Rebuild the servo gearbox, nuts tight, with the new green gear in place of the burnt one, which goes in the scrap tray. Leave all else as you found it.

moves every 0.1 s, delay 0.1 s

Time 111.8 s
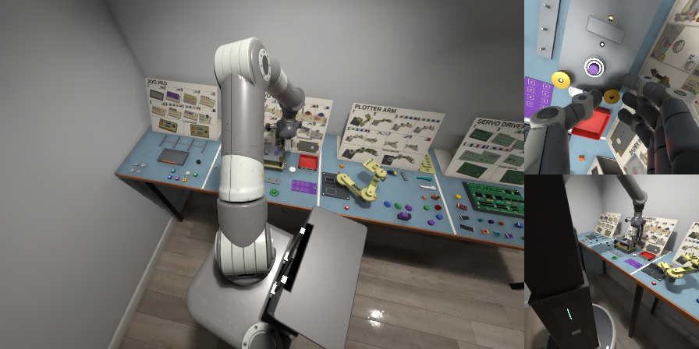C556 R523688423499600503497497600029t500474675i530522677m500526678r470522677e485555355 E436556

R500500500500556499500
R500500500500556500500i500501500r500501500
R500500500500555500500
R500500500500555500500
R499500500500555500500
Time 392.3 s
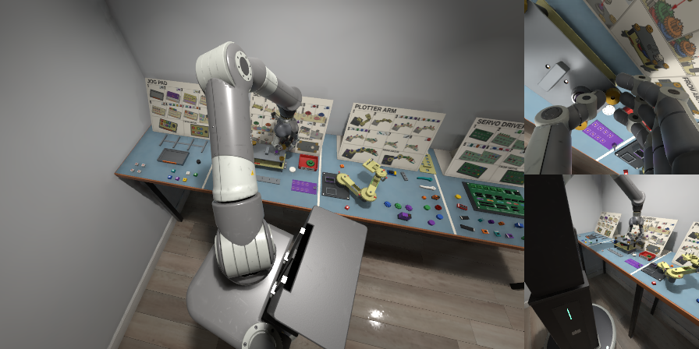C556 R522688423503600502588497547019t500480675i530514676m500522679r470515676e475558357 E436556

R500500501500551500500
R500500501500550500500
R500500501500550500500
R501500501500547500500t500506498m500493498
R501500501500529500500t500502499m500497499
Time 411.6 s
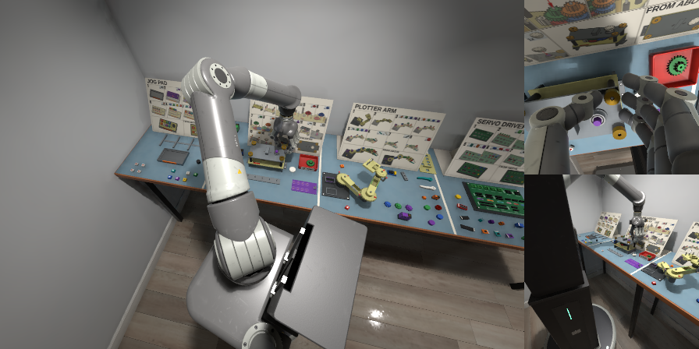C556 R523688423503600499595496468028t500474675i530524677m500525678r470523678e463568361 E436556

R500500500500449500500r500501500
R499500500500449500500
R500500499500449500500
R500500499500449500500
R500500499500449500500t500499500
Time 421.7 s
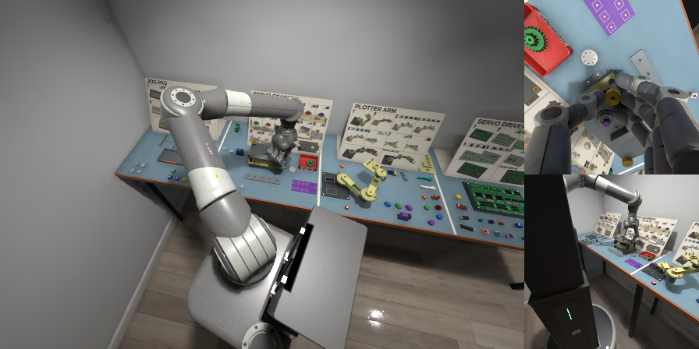C556 R520688405497600498423497436022t500478675i530514676m500524679r470516677e440586360 E436556

R500500500t500496500i500504500r500504500
Ri500505501m500501500r500504501
Ri500505501m500499499r500504501
Rt500499500i500505501r500504501
R500500500500498500500t500499500i500504501
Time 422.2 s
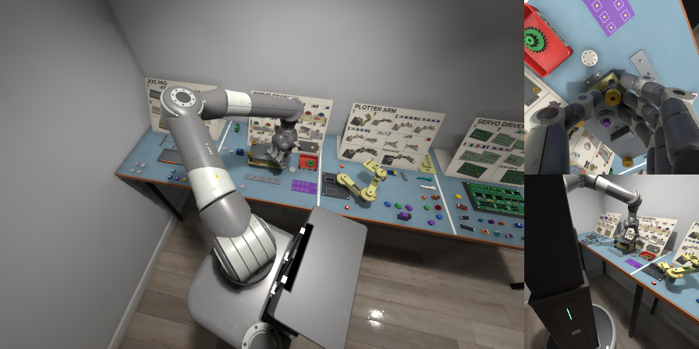C556 R520688404497600498423497437030t500474675i530521677m500527679r470522677e440586360 E436556

R499500499500482500500m500499500
R498500498500462500500
R499499498500451500500r500501500
R500499500500449500500
R500500500500449500500
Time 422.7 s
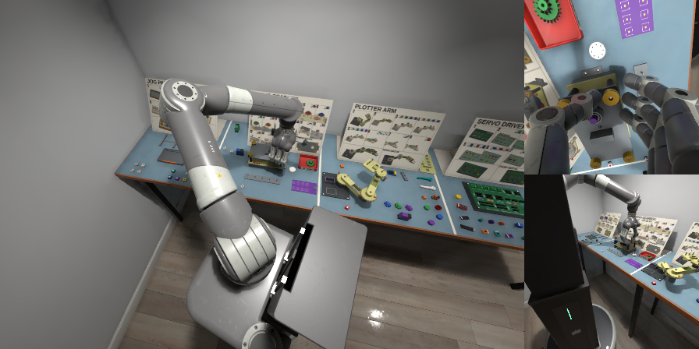C556 R519688404499600497462497408029t500473676i530525678m500525678r470524678e443579359 E436556

R500500500500449500500
R500499500500449500500
R500499500500450500500
R500500500500449500500
R499500500500449500500
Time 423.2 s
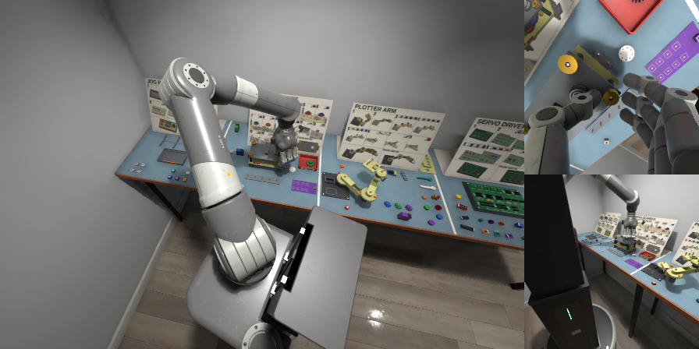C556 R519688404502600497556496417029t500473675i530525678m500525678r470525678e452565356 E436556

R500499499500450500500
R500499499500450500500
R499499500501449500500
R498500500500451500500t500501500i500498500m500497499r500498500
R498500499500467500500t500504500i500496500m500494499r500496500
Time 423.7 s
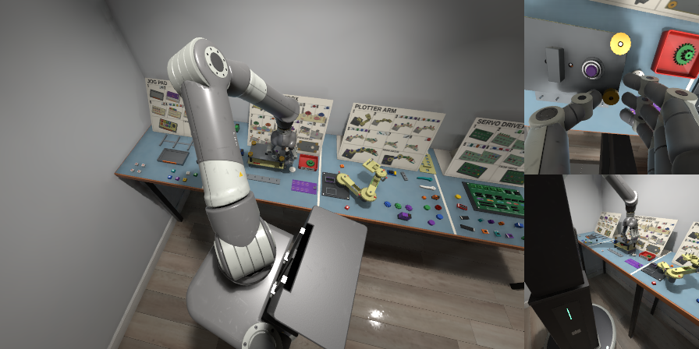C556 R519688404504600500600496501029t500473675i530525678m500525678r470525678e464554351 E436556

R499499500i500496500m500495500
R500499500500498500500t500504500i500496500m500501500r500496500
Rt500504500i500496500m500501500r500496500
Rt500504500i500496500r500496500
R500500500t500499500i500501500m500499500r500501500
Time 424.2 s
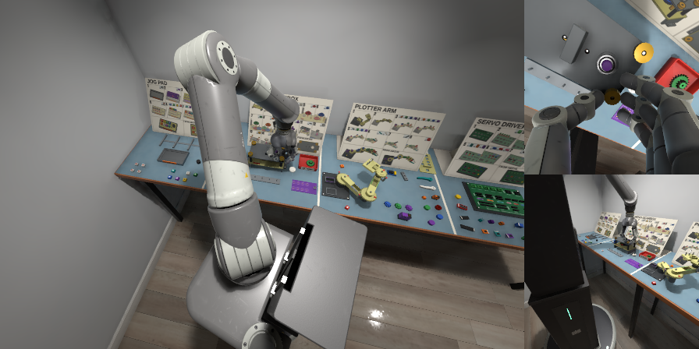C556 R519688404503600501595496531023t500477675i530520678m500524678r470520678e468551350 E436556

Rt500502499i500500499m500497499r500500499
Rt500506498i500498499m500495499r500498499
Rt500509497i500496499m500494499r500496499
R500500500500502500500
R500500500500518500500m500494498
R501500501500538500500i500498500m500493498r500498500
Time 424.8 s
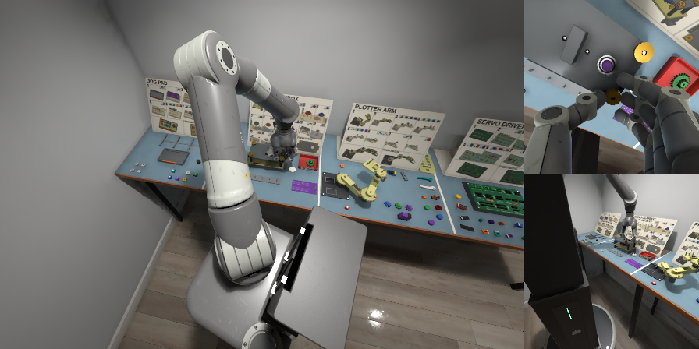C556 R519688404503600501596496526020t500480675i530515677m500523678r470516677e468551350 E436556

R501500501500549500500t500508498
R501500501500552500500
R501500501500552500500m500493498
R501500500500551500500t500508497i500499500m500492498r500499500
R502500500500551500500
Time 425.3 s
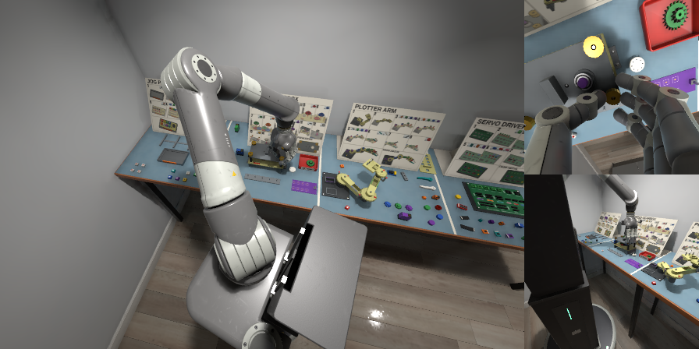C556 R519688405503600498578497438019t500480675i530514677m500523678r470514677e456560354 E436556

R502500500500551500500t500508497i500499500m500491498r500499500
R502500499500551500500i500499500
R502501499500551500500r500499500
R501501499499551500500
R501500499499551500500
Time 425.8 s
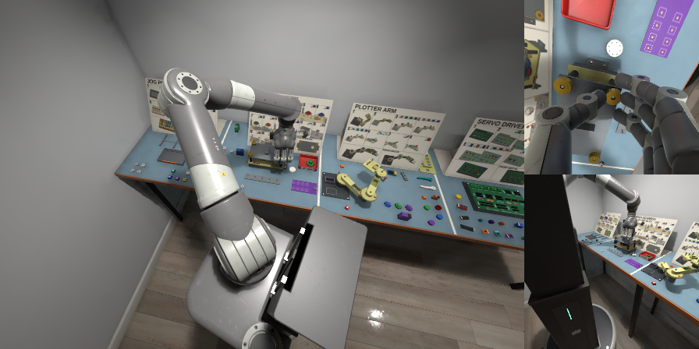C556 R519688405500600497491497400019t500480675i530513677m500523679r470513677e446573358 E436556

R501500498500551500500
R501500498500549500500t500507498m500492498
R501500499500533500500t500503499m500497499
Rt500499500i500501500m500501500r500501500
R500501499500502500500t500498500i500502500m500502500r500502500
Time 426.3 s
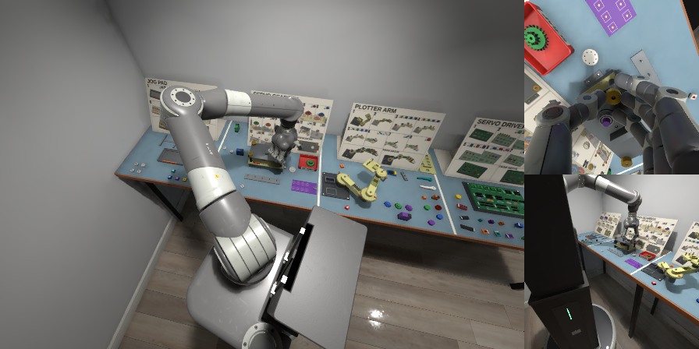C556 R520688405498600498423497436020t500480676i530513677m500524679r470513677e440585360 E436556

Rt500497500i500504500m500503500r500504500
Rt500496500i500505500m500504500r500505500
Rt500494500i500509501r500509501
Ri500508501m500500499r500508501
Rt500497500i500507501m500498499r500506501
